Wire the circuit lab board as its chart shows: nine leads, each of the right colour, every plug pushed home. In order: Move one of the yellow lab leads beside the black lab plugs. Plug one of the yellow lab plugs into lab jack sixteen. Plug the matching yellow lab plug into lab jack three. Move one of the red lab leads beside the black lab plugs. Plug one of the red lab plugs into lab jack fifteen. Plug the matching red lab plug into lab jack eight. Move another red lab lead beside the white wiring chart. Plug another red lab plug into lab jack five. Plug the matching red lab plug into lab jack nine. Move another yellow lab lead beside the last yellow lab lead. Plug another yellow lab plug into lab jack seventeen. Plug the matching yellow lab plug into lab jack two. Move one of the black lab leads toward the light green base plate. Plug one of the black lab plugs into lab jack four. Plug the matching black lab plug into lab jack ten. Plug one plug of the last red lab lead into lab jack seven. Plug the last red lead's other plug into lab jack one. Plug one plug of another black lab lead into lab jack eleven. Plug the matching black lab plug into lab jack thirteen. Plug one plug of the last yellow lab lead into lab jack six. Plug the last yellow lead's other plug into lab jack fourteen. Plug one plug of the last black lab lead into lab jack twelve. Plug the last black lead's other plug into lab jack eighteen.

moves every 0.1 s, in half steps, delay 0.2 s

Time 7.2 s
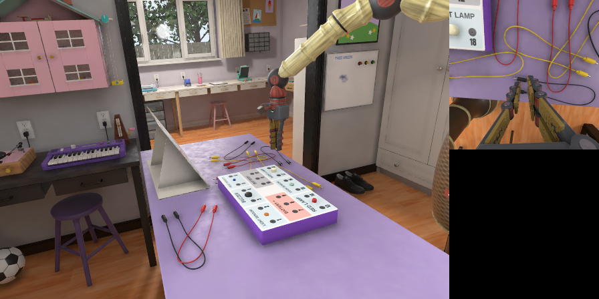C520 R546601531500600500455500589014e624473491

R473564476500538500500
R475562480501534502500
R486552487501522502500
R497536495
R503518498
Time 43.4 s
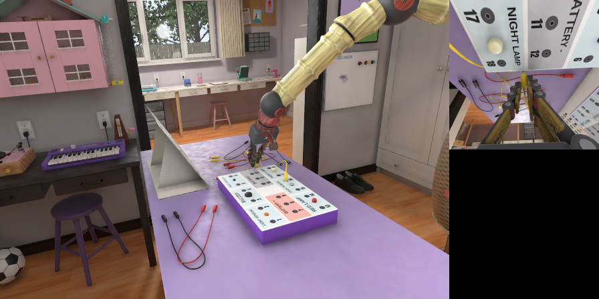C520 R519604503482587547406500465011e614479459

R508486482485500495494
R505490493492500498494
R501488502497500499494
R502468503
R502444499
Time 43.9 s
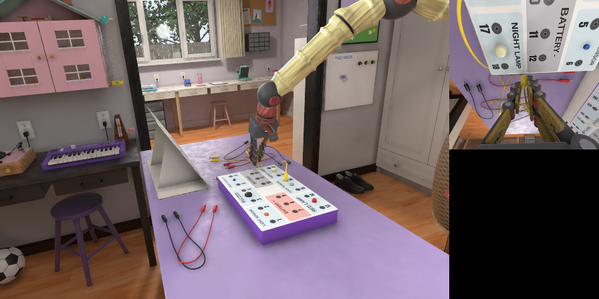C520 R520601499486592536406500465011e614475461

R501422490
R501420477
R493442444
R488472410
R484490392
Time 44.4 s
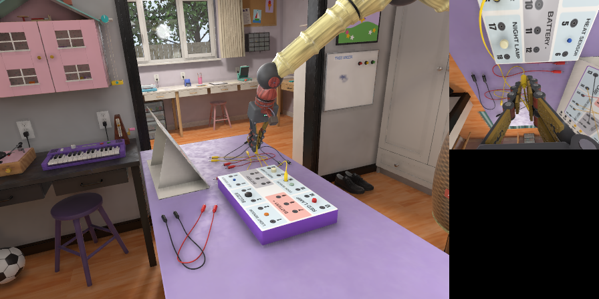C520 R520585496486592536406499465011e619467460

R484494387
R488494390
R489494391
R487492392
R486496391
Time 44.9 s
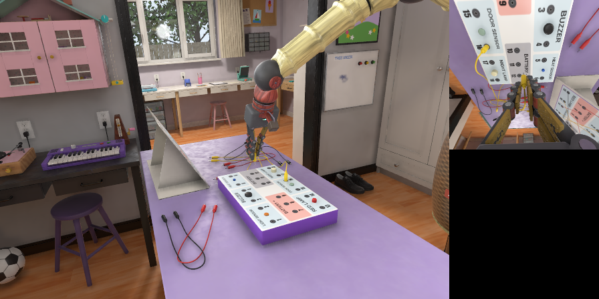C520 R516584471487592537406500465011e617467446

R487502392
R489512403
R493536435
R499558470
R501560495
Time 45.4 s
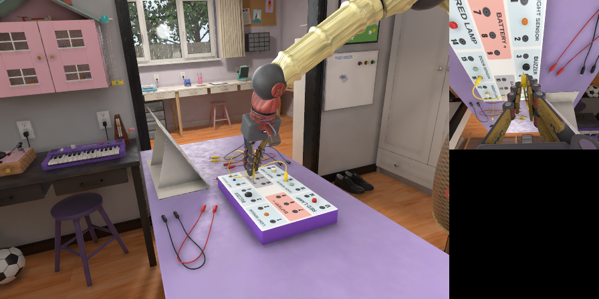C520 R512585440487592537406500465011e615473432

R501544502
R501520502
hold
hold
hold
